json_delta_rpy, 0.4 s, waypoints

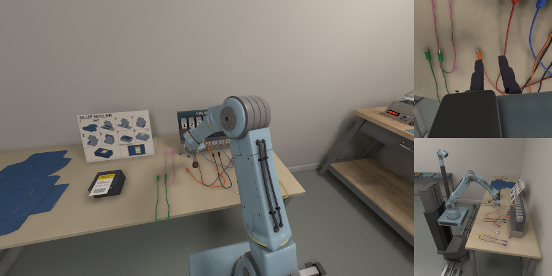R 596 172 115, 37 15 -92, 36 -93 -1, 26. Base. Camera 25 170 671, 78 -14 -61, -17 -99 0

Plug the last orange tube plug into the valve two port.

{"arm": {"position": {"x": -24.4, "y": 26.9, "z": -67.7}, "rotation": {"roll": 0.3, "pitch": -2.1, "yaw": 5.0}}, "base": {"forward": 0.0, "left": -0.1, "turn_left": 0.0}}
